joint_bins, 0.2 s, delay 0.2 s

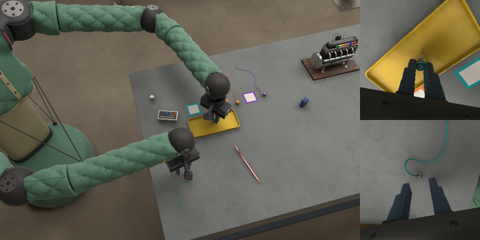R joints 84 -1 -79 56 79 -95 81, 932 200 51, 0 0 -100, -43 -90 0, 30. L joints 73 51 -66 81 77 -98 -65, 901 453 37, 1 0 -100, -100 3 -1, 14. Torso joints 583. Camera 1230 -155 1108, -34 41 -84, 80 60 -3

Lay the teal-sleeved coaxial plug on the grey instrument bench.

128 127 128 125 128 128 82 70 128 128 128 127 128 128 128 70 128
